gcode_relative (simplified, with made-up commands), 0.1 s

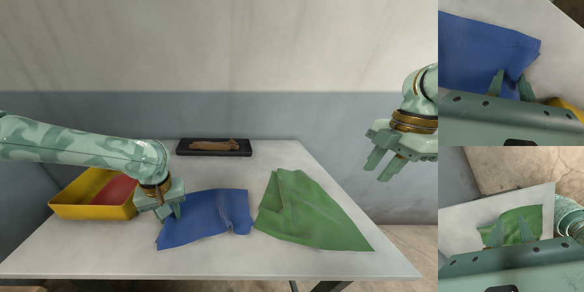R 507 -401 993, 0 -1 -100, -100 0 0, 29. L 476 139 854, 2 -6 -100, -28 96 -6, 32. Base. Head 0 32. Camera 226 0 1242, 85 0 -52, 0 -100 0

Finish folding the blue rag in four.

T2 G91 G1 X0.2 Y-1.0 Z-0.4 A-0.2 B0.1 C0.0 S26.5
